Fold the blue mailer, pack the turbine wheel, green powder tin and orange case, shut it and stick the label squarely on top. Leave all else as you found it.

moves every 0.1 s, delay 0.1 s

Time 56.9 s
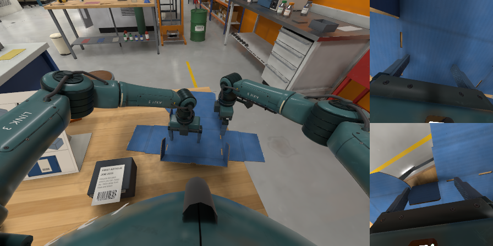C547 R537631365500600501490501400110e575562302 L497635346500600501599500489104e434553315 E504547

R498488492496500501500
R498484489495500501500
R499482485493500501500
R498482481492500501500
R497483476491500500500
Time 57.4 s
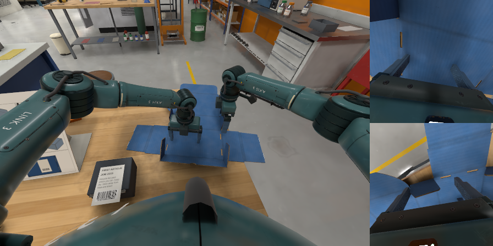C547 R536621361499600496490496401110e579557302 L497635346500600501599500488104e434553315 E504547

R497485471491500500500
R497489468491500501500
R497495466491500501500
R497499466491499501500
R497504468491499501500
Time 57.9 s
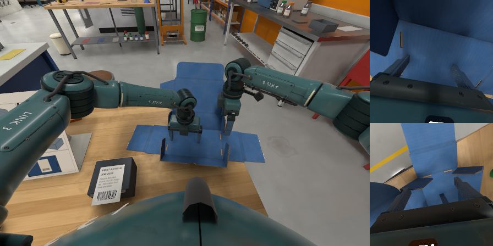C547 R535613346499599486490486401109e587555299 L497635346500600501599500488104e434553315 E504547

R498507472491500501500
R499506483
R500504494
hold
hold
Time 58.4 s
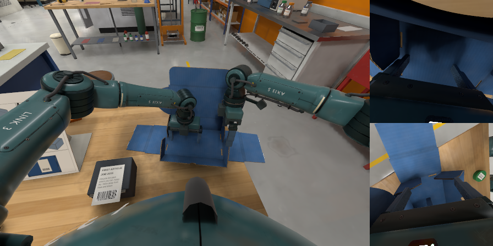C547 R534614336498598479490479403109e589557297 L497635346500600501599500488104e434553315 E504547

R500503496
R499504492497501500500
R499505491498501500500
R500506492499500500500
R500505495499500500500
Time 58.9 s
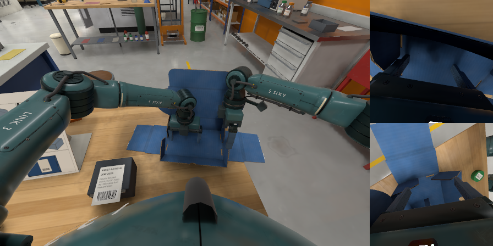C547 R534615333498598479490479403109e591557296 L497635346500600501599500488104e434553315 E504547

R500506498499500500500
R500511500503500500500
R501515501506500499485
R501514505
R502514511498500500475
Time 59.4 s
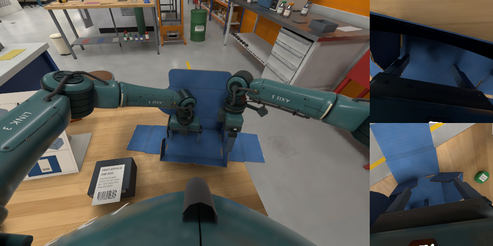C547 R533616333498599486489486402099e593557296 L497635347501600501599500488104e434553315 E504547

R503516513
R503516513501500500478
R503517512503500499500
R503517510505500499482
R503517510509500499500
